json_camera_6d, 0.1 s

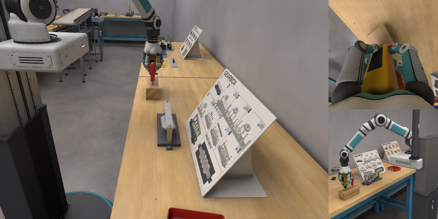R -67 -239 1310, -3 88 47, 11 47 -88, 39, tips 0 -27 147, 24 -2 144, 7 25 143, -19 22 145, -26 -12 147. Base. Camera 1372, 3 -89 -44
{"arm": {"position": [-0.067, -0.239, 1.310], "rotation": [0.993, -0.026, 0.111, 0.111, 0.468, -0.877], "gripper": 0.039, "thumb": [0.000, -0.027, 0.147], "index": [0.024, -0.002, 0.144], "middle": [0.007, 0.025, 0.143], "ring": [-0.019, 0.022, 0.145], "little": [-0.026, -0.012, 0.147]}, "base": [0.000, 0.000, 0.000]}

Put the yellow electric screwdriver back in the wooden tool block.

{"arm": {"position": [-0.066, -0.240, 1.310], "rotation": [0.993, -0.036, 0.116, 0.120, 0.471, -0.874], "gripper": 0.024, "thumb": [0.000, -0.007, 0.136], "index": [0.002, 0.004, 0.131], "middle": [0.001, 0.005, 0.132], "ring": [-0.008, 0.003, 0.134], "little": [-0.001, -0.005, 0.132]}, "base": [0.000, 0.000, 0.000]}
